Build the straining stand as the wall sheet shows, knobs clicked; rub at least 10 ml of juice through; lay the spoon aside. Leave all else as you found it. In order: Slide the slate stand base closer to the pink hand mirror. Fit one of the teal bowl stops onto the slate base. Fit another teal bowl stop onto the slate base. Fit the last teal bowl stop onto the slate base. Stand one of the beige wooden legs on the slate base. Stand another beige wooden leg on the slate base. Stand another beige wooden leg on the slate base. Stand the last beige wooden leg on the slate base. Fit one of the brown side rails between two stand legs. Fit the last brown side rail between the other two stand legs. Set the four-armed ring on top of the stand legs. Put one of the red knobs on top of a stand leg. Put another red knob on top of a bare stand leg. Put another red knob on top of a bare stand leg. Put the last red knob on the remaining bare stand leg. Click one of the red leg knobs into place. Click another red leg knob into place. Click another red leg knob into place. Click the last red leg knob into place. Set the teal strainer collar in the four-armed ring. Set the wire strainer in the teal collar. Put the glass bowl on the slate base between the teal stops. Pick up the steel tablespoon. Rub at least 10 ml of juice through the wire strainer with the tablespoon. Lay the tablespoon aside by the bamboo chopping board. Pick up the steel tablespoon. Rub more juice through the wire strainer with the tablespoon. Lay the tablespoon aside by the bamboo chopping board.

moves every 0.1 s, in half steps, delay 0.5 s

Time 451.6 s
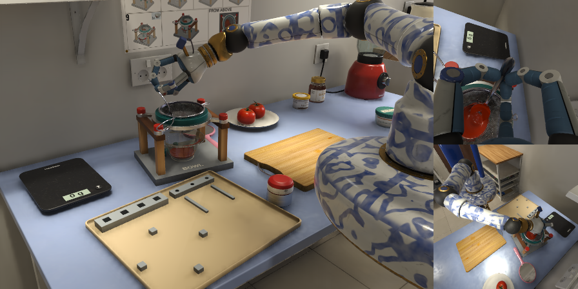C525 R462573500416548473470500595007t500483633i505505631m491506630e589526489

R472506493
R455504486
R460498486
R493498496
R529500510
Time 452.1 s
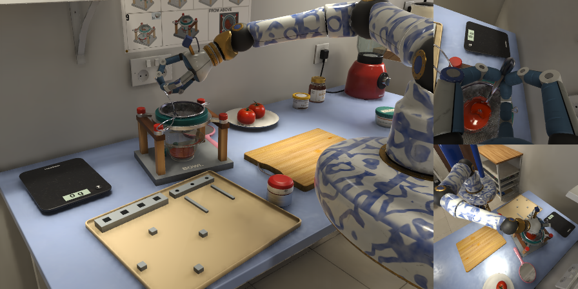C525 R468572502416548474470500595007t500483633i505505631m491506630e594525489

R546496515
R539494511
R506500501
R472506493
R455504486
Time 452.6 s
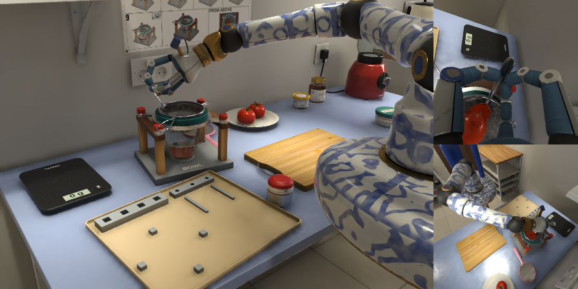C525 R461573499416548473470500595006t500483633i505505631m491506630e588525489

R460498486
R493498496
R529502510e529510504
R546498515
R541494512
